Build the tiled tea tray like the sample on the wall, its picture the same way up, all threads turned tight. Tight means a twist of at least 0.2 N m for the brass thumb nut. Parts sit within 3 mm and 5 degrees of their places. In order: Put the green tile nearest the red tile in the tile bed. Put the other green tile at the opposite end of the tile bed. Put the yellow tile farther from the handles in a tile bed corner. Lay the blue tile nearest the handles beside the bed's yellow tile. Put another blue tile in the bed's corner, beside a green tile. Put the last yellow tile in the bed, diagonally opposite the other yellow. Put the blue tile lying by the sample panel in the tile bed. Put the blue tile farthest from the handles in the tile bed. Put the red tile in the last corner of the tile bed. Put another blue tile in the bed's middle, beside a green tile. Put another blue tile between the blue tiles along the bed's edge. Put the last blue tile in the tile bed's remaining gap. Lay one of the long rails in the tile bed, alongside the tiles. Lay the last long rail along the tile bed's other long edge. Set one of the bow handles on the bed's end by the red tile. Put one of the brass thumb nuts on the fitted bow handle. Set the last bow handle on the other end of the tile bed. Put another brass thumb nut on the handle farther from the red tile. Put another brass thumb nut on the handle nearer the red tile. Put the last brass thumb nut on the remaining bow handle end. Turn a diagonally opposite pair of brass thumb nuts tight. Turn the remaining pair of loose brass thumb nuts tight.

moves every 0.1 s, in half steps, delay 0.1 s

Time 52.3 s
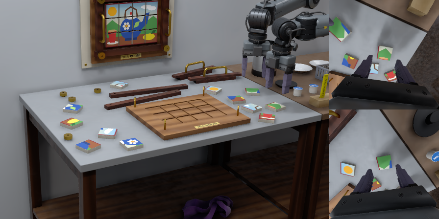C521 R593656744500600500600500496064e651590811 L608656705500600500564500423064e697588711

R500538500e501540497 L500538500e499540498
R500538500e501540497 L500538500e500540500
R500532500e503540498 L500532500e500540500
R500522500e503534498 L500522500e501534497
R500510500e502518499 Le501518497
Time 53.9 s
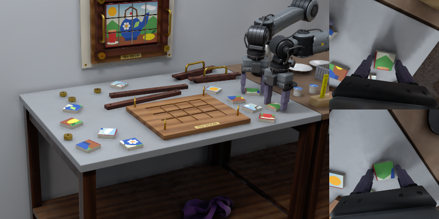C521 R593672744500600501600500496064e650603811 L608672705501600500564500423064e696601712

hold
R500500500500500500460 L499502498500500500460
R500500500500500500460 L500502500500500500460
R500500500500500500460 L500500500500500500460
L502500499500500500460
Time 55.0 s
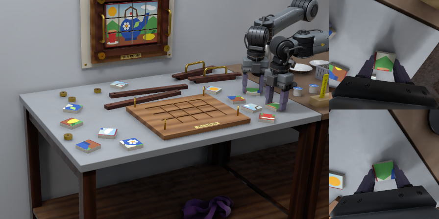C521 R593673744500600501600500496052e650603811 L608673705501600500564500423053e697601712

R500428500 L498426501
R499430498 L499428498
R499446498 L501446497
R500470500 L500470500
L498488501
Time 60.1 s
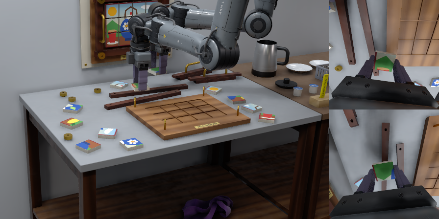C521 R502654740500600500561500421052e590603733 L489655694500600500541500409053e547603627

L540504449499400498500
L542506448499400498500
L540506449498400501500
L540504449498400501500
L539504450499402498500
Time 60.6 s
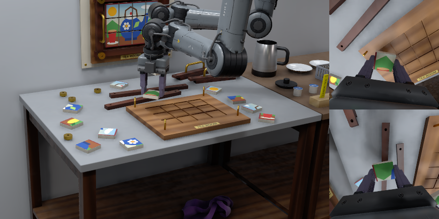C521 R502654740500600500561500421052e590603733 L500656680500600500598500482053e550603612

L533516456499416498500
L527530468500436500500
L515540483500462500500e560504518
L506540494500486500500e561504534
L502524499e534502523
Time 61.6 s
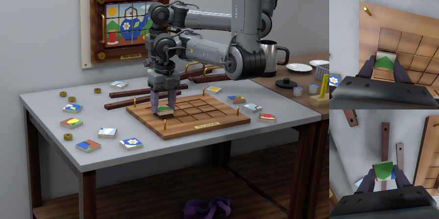C521 R502654740500600500561500421052e590603733 L508665669500600500587500549053e563603609

hold
hold
hold
hold
hold
L503508501
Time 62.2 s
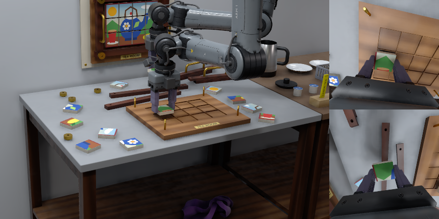C521 R502654740500600500561500421052e590603733 L508665669500600500587500549053e563603609

L506516501
L504518502500498500500
L500516500500498500512
L499510498
hold
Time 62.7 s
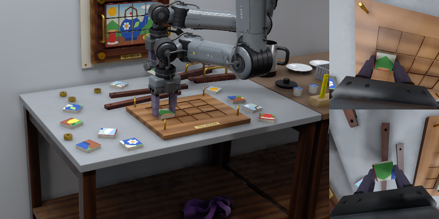C521 R502654740500600500561500421052e591603733 L509669669500600500587500550053e567603614

hold
hold
hold
R502500499500502500500 L498496501
R513500487500512500500 L498480501
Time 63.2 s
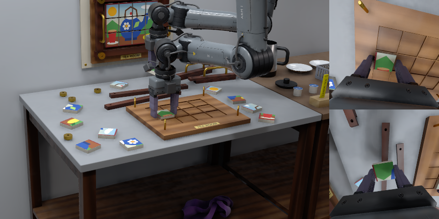C521 R502654740500600500561500421052e590603733 L509669669500600500587500550065e568603614

R526502471500528500500 L497464499
R548506446500552500500 L483470492500498500500
R566508427500574500500 L464486490500494500500
R578508416500586500500 L441494487500490500500
R581508412500588500500 L418498483500488500500
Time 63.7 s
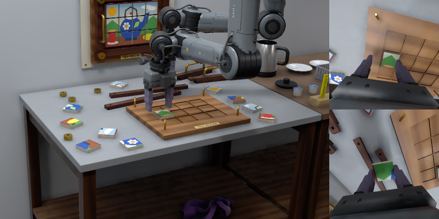C521 R512655728500600500527500404052e601604734 L504663668500600500586500552065e559603609

R580506410498590501500 L403498478500486500500
R581506409498592501500 L401500478500484500500
R581506409497592499500 L402500476500484500500
R579506413499588498500 L402500476500486500500
R566514427500574500500 L400498476500486500500
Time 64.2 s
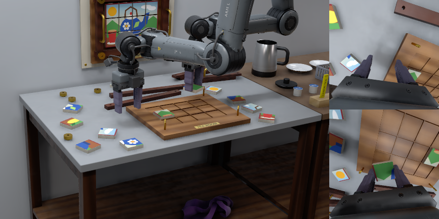C521 R536657701500600500437500422052e614603746 L477663662501600500577500564065e550604621

R551522444500558500500 L400498476499484503500
R528532467499534498500 L401500478499484503500
R512536485500514500500 L404500475500484500500
R501524494 L402498476500484500500
L406498479499486503500
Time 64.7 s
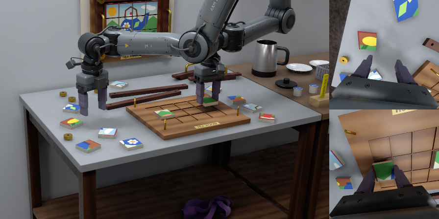C521 R546665690500600501413500450052e612602749 L450663655501600500566499575065e532599635

L426502482499490503500
L451508487498492501500
L476522492
L492530498
L500520500
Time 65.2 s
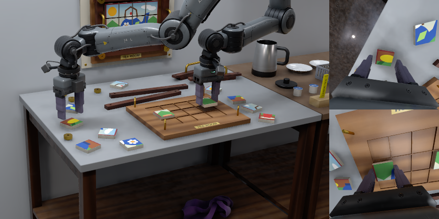C521 R546665690500600500413500450052e612602749 L435665652500600500561500580065e517590642

hold
hold
L500500500
hold
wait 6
R501508502 L503508501
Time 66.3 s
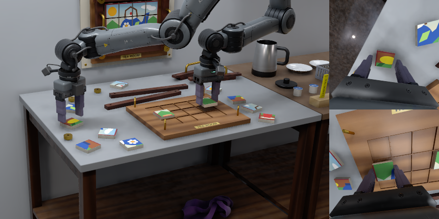C521 R546665690500600501413500450052e612602749 L435668652500600500561500580065e517590643

R503516501499502498500 L504518499500498500500
R502518499 L504522499
R502518499500500500512 L500518500500500500460
L498510501500500500460
L498504501500500500460
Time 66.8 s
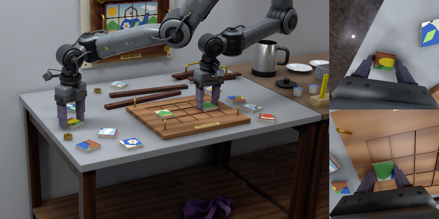C521 R546669690501600500413501451052e614602747 L435672652500600500560500580065e516590644

R500500500
L499498498500500500460
L499498498500500500490
R500496500 L500496500500500500490
R500482500 L503476501500502500490
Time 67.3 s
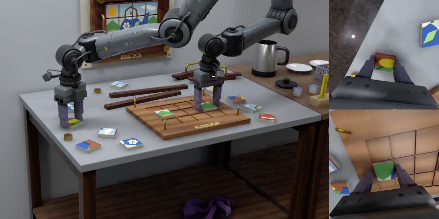C521 R546669690500600500413500450064e614602747 L435672652500600500560500580053e516589644

R501468502 L508454502500508500500
R503474505500494500500 L532444505500530500500e544534461
R508488509500488500500 L564448513500554500500
R518496512500480500500 L602472523502582499500
R523500520500472500500 L624492530501604497500
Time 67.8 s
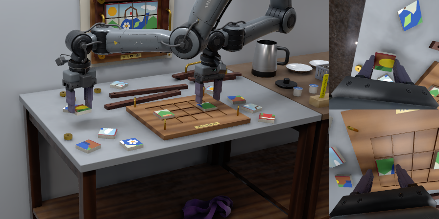C521 R547664692500600500416500445064e614602750 L445660654499600500581501558053e525596636

R525502527500468500500 L630500533499612498500
R524500525500466500500 L632502532499614498500
R524500525500466500500 L633502529501614497500
R524500525500466500500 L630502528502614499500
R524500525500466500500 L628502530502614499500
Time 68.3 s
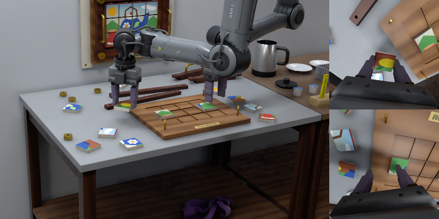C521 R554664699500600500437500422064e622599755 L480660662500600500591500458053e553604618

R524500525500466500500 L630500528500614500500
R521500524500468500500 L628500530500612500500
R524500525500468500500 L629500531499612498500
R524500525500466500500 L629500531499612498500
R522500526500466500500 L628502530502612499500
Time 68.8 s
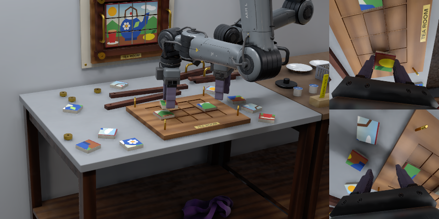C521 R561664705500600500465500406064e630595759 L516660670500600499506499400053e571601601

R524500525500466500500 L628502530502612499500
R524500525500466500500 L625502529500608500500
R522500526500468500500 L604504526500594500500
R522500526500468500500 L580510519499572498500
R524500525500466500500 L547522512501542497500
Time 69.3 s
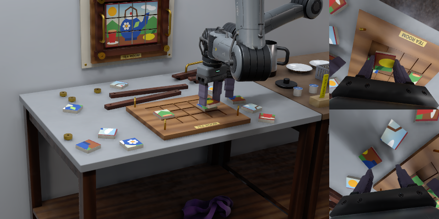C521 R567664712500600500497500400064e639590763 L549660677499600500420499439053e563597588

R525500527500466500500 L518530505502518499500
R522500526500468500500 L503520501500504500500
R520502523500470500500
R518502519500474500500
R513506513500482500500
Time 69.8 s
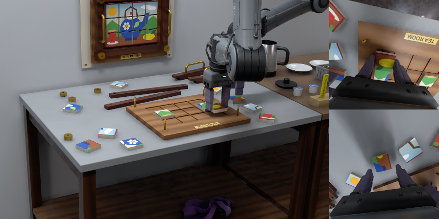C521 R574664719500600500528500404064e647585765 L553665678500600500413500451053e561598589

R507516507500490500500
R501526502
R500518500
R500506500
hold
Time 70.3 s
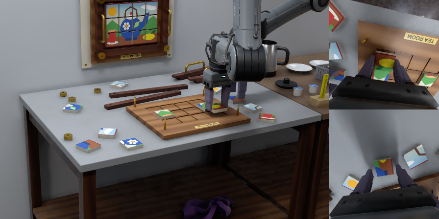C521 R575668720500600499534499406064e647584767 L553665678500600500413500451053e561598589

hold
hold
R500508500 L500508500
R503518501502502499500 L501518497
R503520501 L501520497
R502518499500500500460 L500516500500500500512
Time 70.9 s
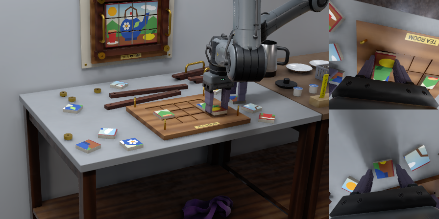C521 R575670720501600500533500406064e646584768 L553667678500600500413500451053e560598589

R500512500498500501460 L500510500
R500504500500500500460
R500500500500500500500
R500500500500500500460
R500500500500500500490
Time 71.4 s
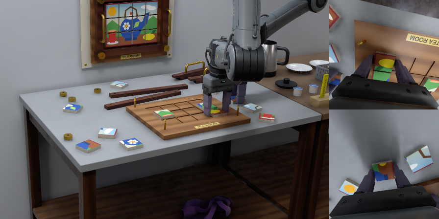C521 R575672720500600500533500406052e645585768 L553669678500600500413500451065e560598589

R499496498500500500490 L501496502
R498476497500500500490 L500480500
R494454492 L496466498500498500500
R482442473500496500500 L481472489500492500500
R465446449500494500500 L457484479500486500500
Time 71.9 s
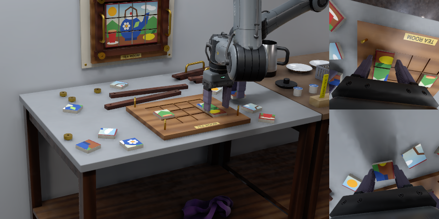C521 R575667719500600500533500406052e646584767 L553665678500600500413500450065e561597588

R444468420500492500500 L422492463500476500500
R430490403500490500500 L398498453500468500500
R424498394500488500500 L388500445500464500500
R428500392500490500500 L384500443498462501500
R429500394500490500500 L383500441498460501500
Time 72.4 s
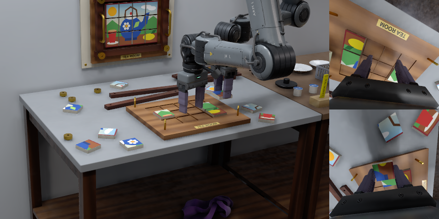C521 R557660695500600500542500409052e627597757 L528663666501600500430501428065e577596591

R429500398498490501500 L382500442499460503500
R439502413498490501500 L382500442499462503500
R453506433498492501500 L383500444500462500500
R473520463 L382500447500462500500
R489528488 L382498447498462501500
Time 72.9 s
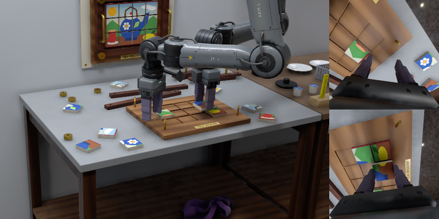C521 R542661673500600500549500413052e604604738 L499663651501600500458501409065e580600611

R499520498 L384498445498462501500
L388500448499464503500
R500500500 L409502458499470503500
L437506470500480500500
L468520485500490500500
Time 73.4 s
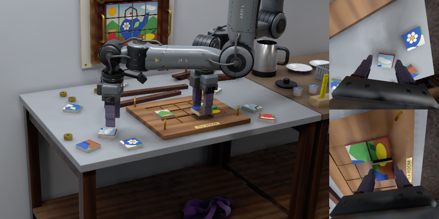C521 R540665671500600500549500413052e602604737 L468664637500600500492500400065e559604621

L489530495
L500522500
hold
hold
R500500500
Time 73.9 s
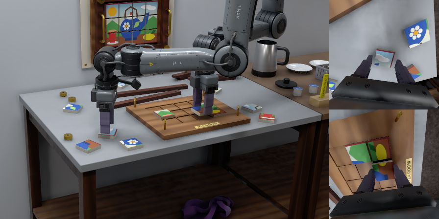C521 R541665671500600500549500413052e602604737 L466668635500600500494500400065e555604622

L502500499
hold
hold
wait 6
R500508500 L500508500500498500500
R501516502 L503516501
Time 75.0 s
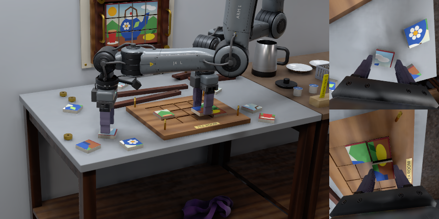C521 R541665671500600500549500413052e602604737 L466668635500600500495500400065e555604622

R501518502 L503520501
R502516499500500500512 L503520501500500500460
R500510500 L500512500500500500460
L497504499500500500460
hold
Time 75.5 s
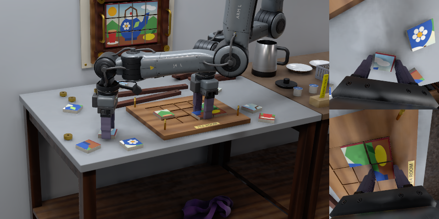C521 R541669671500600500549500413057e601604737 L466673635500600500495500400064e555604622

R500500500 L500500500500500500460
L502498499500500500490
R500496500 L500494500500500500490
R500476500 L501476502500498500490
R501454504500502500500 L507454507500494500500
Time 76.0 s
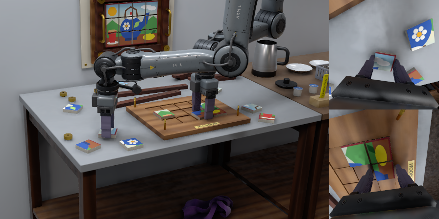C521 R541668671500600500549500413064e602604737 L466671635500600500495500400053e555604622

R505448525500510500500 L528444527500478500500
R511456555502522499500 L552448549500456500500
R520476595502536499500 L579470575500434500500
R525494620500548500500 L597490591500420500500
R527500634500554500500 L606500600502412499500
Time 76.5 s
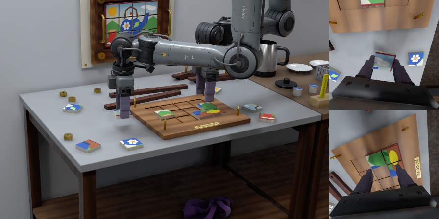C521 R544657686500600500530500405064e611603743 L479660648499600500535500406053e563604617

R525500635500554500500 L606500600502410499500
R522500633500554500500 L602500598502410499500e490496463
R521502635502556499500 L602500598502410499500e472498476
R523502634502556499500 L604500601502410499500e454500492
R522504630501552502500 L604500601500410500500e444504513
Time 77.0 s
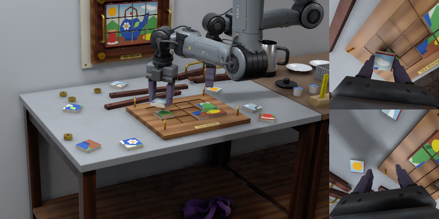C521 R551658724501600499478500402064e636596747 L509660675500600500594500465053e563603606

R519522603501542502500 L603500600499410498500e444504538
R513542573502530499500 L600500595502412499500e451506560
R505548540502516499500 L583502584502426499500e470504566
R502542513 L563508566500444500500e492502560
R500526500 L537520538500466500500
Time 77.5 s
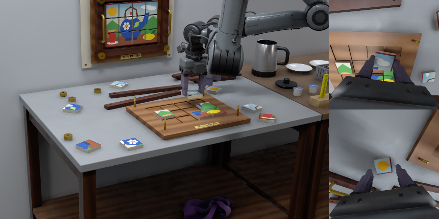C521 R555666745500600500451500413064e642593728 L535661700500600500592500540053e550604616

L514528514500486500500
L504520502
hold
hold
R500500500
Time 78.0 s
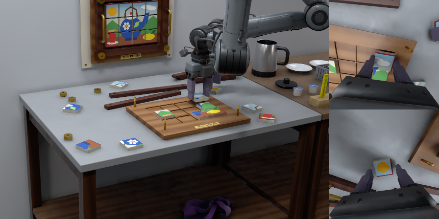C521 R555668744500600500451500413064e642593729 L539665703500600500587500550053e555604623

hold
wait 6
R500508500 L500506500
R503518501 L500514500
R503522501 L502518499
R502520499 L502516499
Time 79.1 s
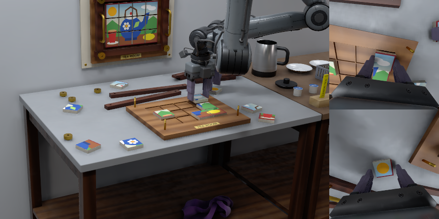C521 R555670744500600500451500413064e642593728 L539667703500600500587500549053e557604623

L500510500
hold
R498500501
R500500500500500500460 L500500500500498500512
R500500500500500500460
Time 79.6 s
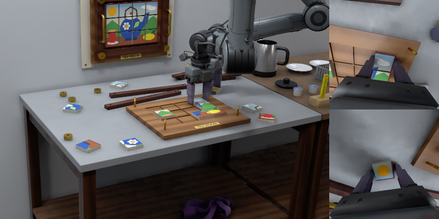C521 R555672744500600500451500413064e641594728 L539669703500600500587500549053e560604623

R500500500500500500460
hold
R500500500500500500460
R500500500500500500490
R500496500500500500490 L500498500
R500482500500500500490 L500486500
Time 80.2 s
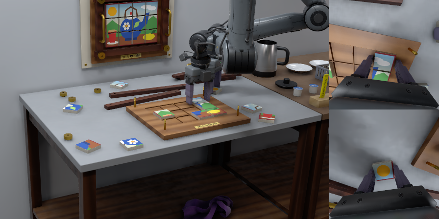C521 R555672744500600500451500413052e641594728 L539669703500600500587500550065e560604624

R500464500 L500472500
R500442500 L498458501
R500426500 L498448501
R498434501e509494503 L499452498
R498454501e505498497 L501466497
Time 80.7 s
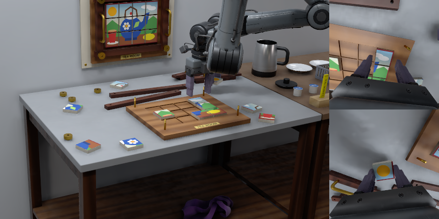C521 R555660744500600500451500413052e644592730 L539660703499600500587500550065e548603622

R502476499 L502482499
R502492499
hold
hold
hold
